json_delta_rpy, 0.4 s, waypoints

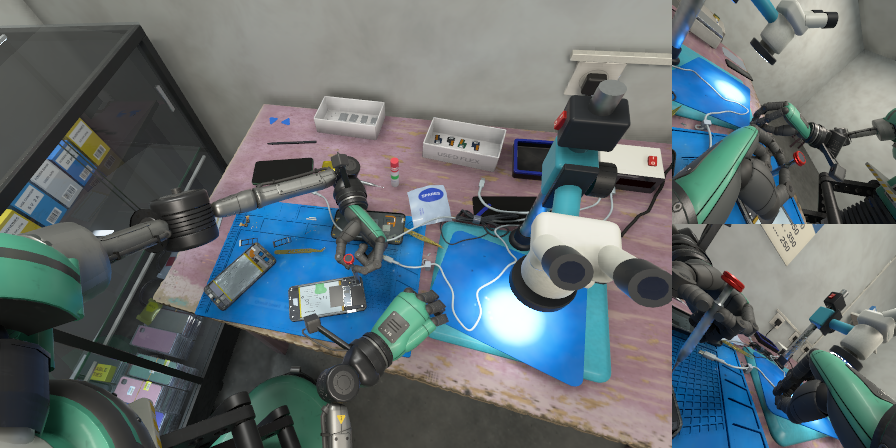R 514 85 48, 61 10 -79, 76 24 61, 0, tips 14 40 124, 22 48 125, 4 50 125, -12 51 122, -28 53 109. L 426 191 87, -81 -57 -14, -58 81 3, 0, tips 17 -37 106, 19 -54 108, 6 -46 62, -10 -43 56, -22 -42 51. Camera 362 -77 694, 13 52 -84, 88 -45 -15

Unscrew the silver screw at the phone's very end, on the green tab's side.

{"right": {"position": {"x": -0.1, "y": 0.0, "z": 0.1}, "thumb": {"thumb_x": 1.1, "thumb_y": 2.9, "thumb_z": -0.8}, "index": {"index_x": 0.5, "index_y": 2.5, "index_z": 0.0}, "middle": {"middle_x": 0.0, "middle_y": -0.2, "middle_z": -0.1}, "ring": {"ring_x": 0.0, "ring_y": -0.1, "ring_z": 0.0}, "little": {"little_x": 0.1, "little_y": 0.6, "little_z": 0.0}}, "left": {"position": {"x": 0.0, "y": 0.5, "z": -3.5}, "grip": 0.01, "thumb": {"thumb_x": 2.6, "thumb_y": -16.2, "thumb_z": -9.0}, "index": {"index_x": 3.0, "index_y": 14.9, "index_z": -10.4}, "middle": {"middle_x": 0.0, "middle_y": 0.4, "middle_z": 0.5}, "ring": {"ring_x": -0.2, "ring_y": -0.2, "ring_z": -0.3}, "little": {"little_x": 0.4, "little_y": 0.0, "little_z": 0.0}}}
